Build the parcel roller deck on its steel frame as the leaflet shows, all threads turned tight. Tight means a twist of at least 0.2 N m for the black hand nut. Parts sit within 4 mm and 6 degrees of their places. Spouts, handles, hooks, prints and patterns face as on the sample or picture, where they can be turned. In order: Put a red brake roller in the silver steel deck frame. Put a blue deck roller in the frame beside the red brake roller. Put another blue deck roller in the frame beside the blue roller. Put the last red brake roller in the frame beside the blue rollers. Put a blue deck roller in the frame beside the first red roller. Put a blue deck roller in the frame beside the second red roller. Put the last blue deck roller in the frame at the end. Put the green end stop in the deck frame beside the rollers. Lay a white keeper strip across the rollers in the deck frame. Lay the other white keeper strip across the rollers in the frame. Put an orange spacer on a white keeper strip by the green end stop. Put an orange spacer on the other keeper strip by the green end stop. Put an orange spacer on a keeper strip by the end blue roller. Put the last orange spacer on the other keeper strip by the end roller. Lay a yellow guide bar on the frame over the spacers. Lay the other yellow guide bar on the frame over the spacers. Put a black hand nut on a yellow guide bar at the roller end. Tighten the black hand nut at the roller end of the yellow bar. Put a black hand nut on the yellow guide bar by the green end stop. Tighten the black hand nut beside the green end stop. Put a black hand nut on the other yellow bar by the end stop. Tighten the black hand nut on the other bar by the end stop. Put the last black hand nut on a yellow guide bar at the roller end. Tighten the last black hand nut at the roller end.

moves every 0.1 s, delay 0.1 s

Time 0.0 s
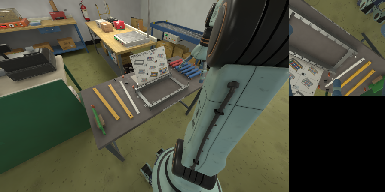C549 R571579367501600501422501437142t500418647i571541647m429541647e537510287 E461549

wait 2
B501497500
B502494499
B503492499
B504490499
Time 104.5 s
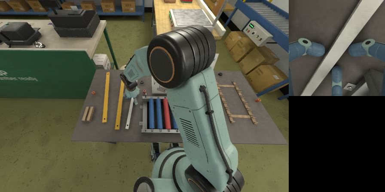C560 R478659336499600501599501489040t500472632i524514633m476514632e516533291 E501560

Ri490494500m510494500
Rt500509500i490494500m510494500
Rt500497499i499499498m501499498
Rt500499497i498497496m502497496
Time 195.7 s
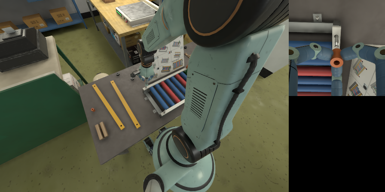C560 R502630352500600501496499600014t500485632i513507632m488507632e528510292 E469560

R500507500
hold
hold
hold
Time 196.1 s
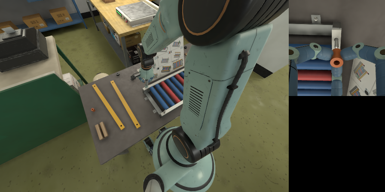C560 R502632352500600501496499600014t500485632i513507632m488507632e527510293 E469560

R500502500
R500504500
R500505500
R500506500
R500506500
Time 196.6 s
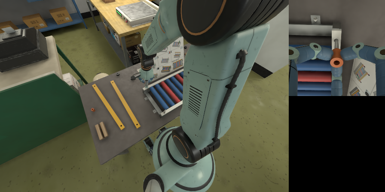C560 R502634352500600501496499600014t500485632i513507632m488507632e527511295 E469560

R500505500i494496496m505496497
R500505500
R500505500
hold
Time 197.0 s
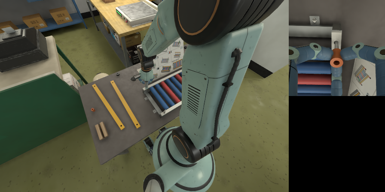C560 R502636352500600501496499600014t500485632i513507632m487507632e526512296 E469560

hold
hold
R500508500
R500515500
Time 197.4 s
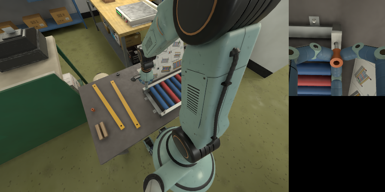C560 R502638352500600501496499600014t500485632i513507632m487507632e526512297 E469560

R500518500
R500516500t500503498i496498497m505497497
R500510500t500501499i498499499m502499499
Rt500499500i501500500m499501500
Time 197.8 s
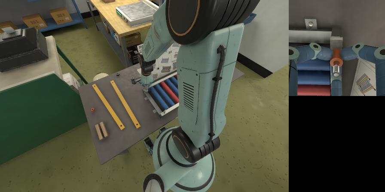C560 R502644352500600501496499600014t500485632i513507631m487507632e524515301 E469560

Rt500497500i503502500m497502500
Rt500495500i504502500m495503500
Rt500494500i505503500m494504500
Rt500496501i504502501
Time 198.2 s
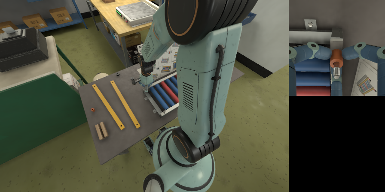C560 R502644352500600501496499600025t500479632i518510632m482510632e524515301 E469560

Rm498502501
Ri501501501
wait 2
R500492500
R500483500
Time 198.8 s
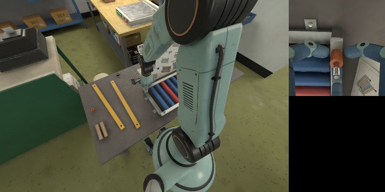C560 R502643352500600501496499600028t500478633i519511633m481511633e524514300 E469560

R500473500
R500467500
R501472500
R500481500
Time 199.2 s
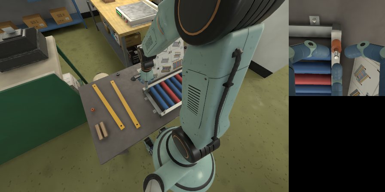C560 R502632352500600501496499600028t500478633i519511633m481511633e528510292 E469560

R500490500
hold
hold
hold
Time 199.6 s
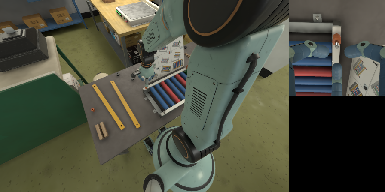C560 R502628352500600501496499600028t500478633i519511633m481511633e528509291 E469560

B496501500
B485505500
B470510499
B458514499
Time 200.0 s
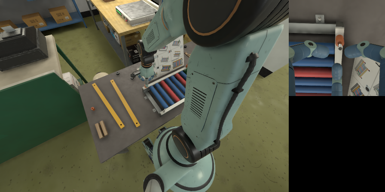C560 R503628351500600500496500600028t500478633i519511633m481511633e529509289 E469560

B451516499
B449516498
B454514498
B463511499
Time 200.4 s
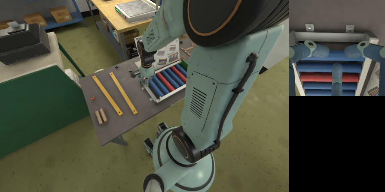C560 R502628352500600501496499600028t500478633i519511633m481511633e528509294 E469560

B476508500
R499501503
hold
hold
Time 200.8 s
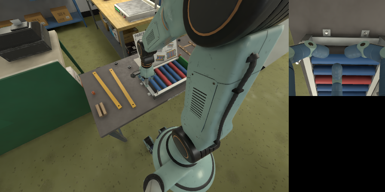C560 R502628352500600501496499600028t500478633i519511633m481511633e529509290 E469560

hold
hold
hold
hold
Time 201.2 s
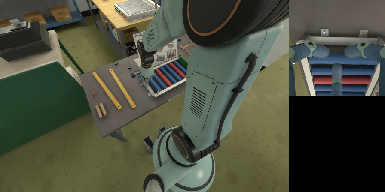C560 R502628352500600501496499600028t500478633i519511633m481511633e528509291 E469560

hold
hold
R491501499t500499500i501501500m499500500
R480503499
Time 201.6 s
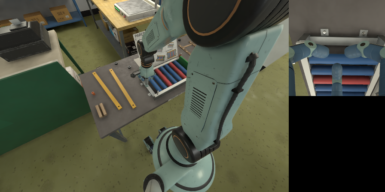C560 R501628352500600501496499600029t500478633i519511633m481511633e528510291 E469560

R467504499500499500500
R457505499
R452506498500499500500
R449507498500498501500
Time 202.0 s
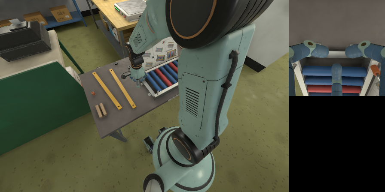C560 R483630351501600501495499600030t500477633i520512633m480511633e520513296 E469560

R449507498
R448507498500499501500
R449507498
R449507498500499501500
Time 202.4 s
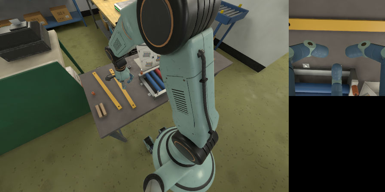C560 R461633351500600501493499600030t500477633i520512633m480511633e509520300 E469560

R448507498500498501500
R449507498
R449506498500499501500
R448506498
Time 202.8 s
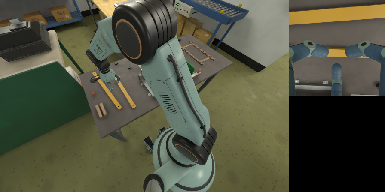C560 R438636350500600501491499600030t500477633i520512633m480511633e496529304 E469560

R449507498500499501500
R450508498500498501500
R451507499
R454506499
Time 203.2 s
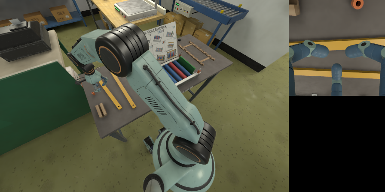C560 R413639349500600500489500599030t500477633i520512633m480511633e482543306 E469560

R465505499501499501500
R476503499
R489501499
R497501500500500500500
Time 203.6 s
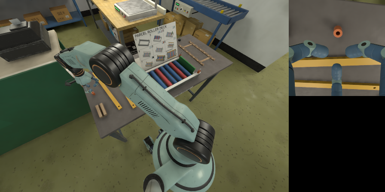C560 R404640349500600501489499599030t500477633i520512633m480511633e476552306 E469560

hold
hold
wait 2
R500500501
hold
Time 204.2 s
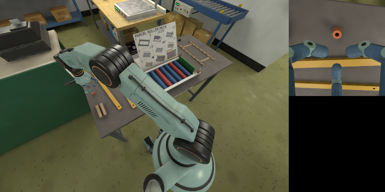C560 R404640349500600501489499599030t500477633i520512633m480511633e475553306 E469560

R500500501
hold
hold
R499506499
R497513497
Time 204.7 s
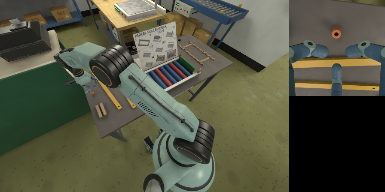C560 R404642349500600501489499599030t500477633i520512633m480511633e475553306 E469560

R494521495
R493527495
R495526496
R497522498
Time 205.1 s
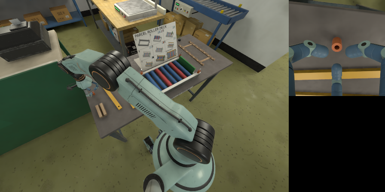C560 R401652347500600501489499599030t500477633i520512633m480511633e472559306 E469560

R499517499
R499512500
R500507500
hold
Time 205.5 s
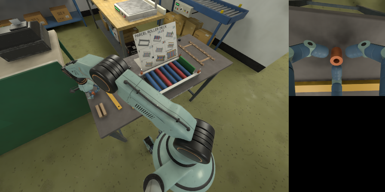C560 R401657347500600501489499599030t500477633i520512633m480511633e471562307 E469560

hold
Rt500506500i496497500m505497500
hold
Ri496497500
Rt500504500i495497500m505497500
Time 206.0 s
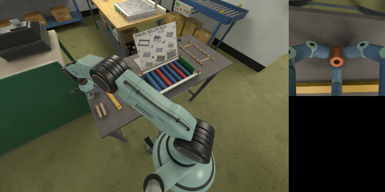C560 R401657347500600501489499599022t500482633i517510633m484509633e471562307 E469560

Rt500503500i495498500m505497500
Rt500504500i495498500m505497500
Rt500500499i499499499m502499499
Rt500501498i496498497m504498496
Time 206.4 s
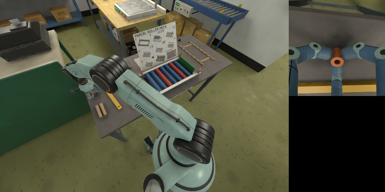C560 R401657347500600501489499599015t500485633i514508634m487507634e471562307 E469560

Rt500503496i494496494m507497494
Rt500505496i492496494m508496494
Rt500504498m507497496
Ri493497496
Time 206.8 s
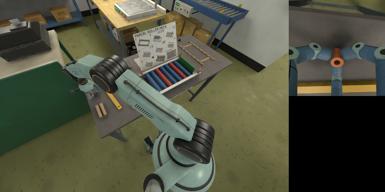C560 R401657347500600501489499599013t500485631i513507632m488506632e471562307 E469560

Rm506497496
hold
hold
R501490500
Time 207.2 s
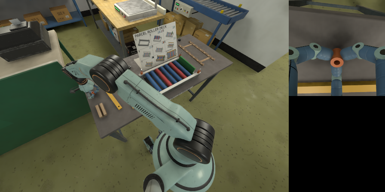C560 R401657347500600501489499599013t500485632i513507632m488506632e471562307 E469560

R506480499
R522476498
R538477497500499500500
R548480497
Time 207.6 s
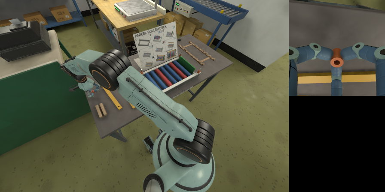C560 R408649346499600501488499599013t500485632i513507632m488506632e478549305 E469560

R552484497
R553487496499499499500
R553488496
R554489497
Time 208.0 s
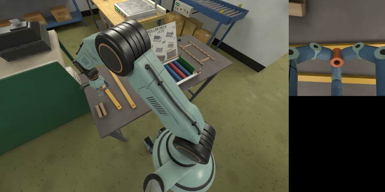C560 R430643344499600501487499599013t500485632i513507632m488506632e492531303 E469560

R554489496500499499500
R554490496
R554490496
R553490497500499499500
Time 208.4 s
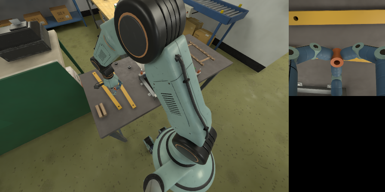C560 R457638342499600501486499599013t500485632i513507632m488506632e507519298 E469560

R553490497
R553490496
R554489496499499499500
R553489497
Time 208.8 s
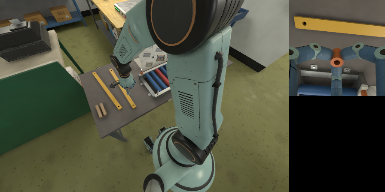C560 R478634341499600501484499599013t500485632i513507632m488506632e521511291 E469560

R553490497
R553490497500499499500
R553490497
R552490497500499499500i494496496
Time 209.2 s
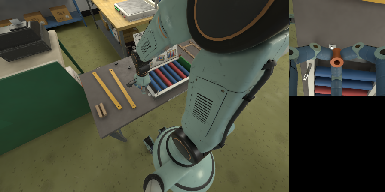C560 R502630339499600501483499599013t500485632i513507632m488506632e532506282 E469560

R548491497
R537493498
R525495499
R512497500
